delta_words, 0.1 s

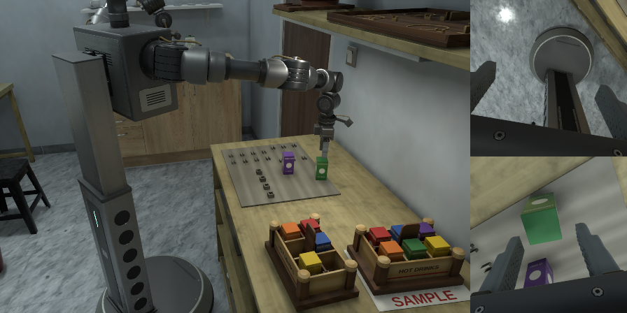R 342 632 1265, -1 100 0, -9 0 -100, 58. L -310 354 1564, 0 100 0, 69 0 -72, 110. Base. Camera 770, -1 46 89, 100 2 0

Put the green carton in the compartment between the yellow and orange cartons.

R right 3 down 14 away 8 tipaway 0 L near 1 B500500500
